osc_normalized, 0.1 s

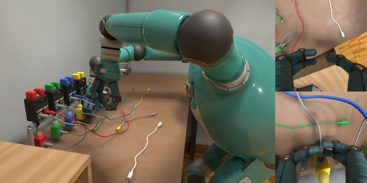R 590 56 35, 14 17 -98, 8 98 18, 3, tips 0 -11 131, 12 8 131, -12 10 132. L 448 329 181, 12 10 -99, -73 69 -2, 19, tips 0 19 130, 12 -18 131, -12 -18 131. Base. Camera 278 916 414, 11 -95 -29, -99 -12 0

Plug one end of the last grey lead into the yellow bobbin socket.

[0.017, -0.004, 0.000, 0.000, 0.000, 0.000, 1.00, 0.000, 0.000, 0.000, 0.000, 0.000, 0.000, 0.000, 0.000, 0.000, 0.000, 0.000, 0.000, 0.000, 0.000, 0.000, 0.69, 0.000, 0.000, 0.000, 0.000, 0.000, 0.000, 0.000, 0.000, 0.000, 0.000, 0.000, 0.000]
